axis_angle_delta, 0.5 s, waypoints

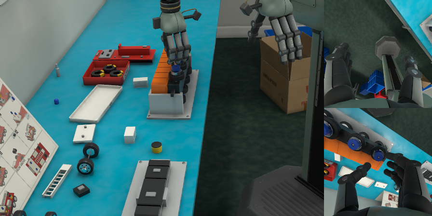R 500 -117 191, 1 0 -100, 8 100 0, 38, tips 0 -26 144, 23 26 146, 0 29 147, -23 21 145. L 421 243 318, 0 0 -100, 0 -100 0, 126, tips 0 76 145, 23 -74 147, 0 -74 147, -23 -74 147. Base. Camera 1194 1143 808, -40 -78 -49, -87 49 -7

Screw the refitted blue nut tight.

right position: -2.9 2.2 7.8; rotation: -0.47 0.88 -0.06 0.1; gripper: 6.2; thumb: 0.0 -1.4 0.1; index: 0.0 1.3 0.1; middle: 0.0 1.3 0.0; ring: 0.0 1.8 0.1
left position: 0.0 0.0 0.0
base: 0.0 0.0 0.0
